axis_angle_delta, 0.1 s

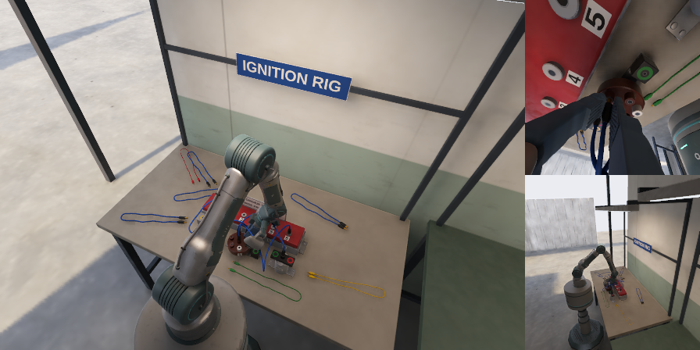R 414 -134 95, 2 43 -90, -99 10 2, 12. Base. Camera -273 -226 1179, 70 4 -71, 7 -100 2

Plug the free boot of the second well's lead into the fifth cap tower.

position: 0.1 0.1 -0.6; rotation: -0.80 -0.40 -0.44 0.4; gripper: 0.0
base: 0.0 0.0 0.0
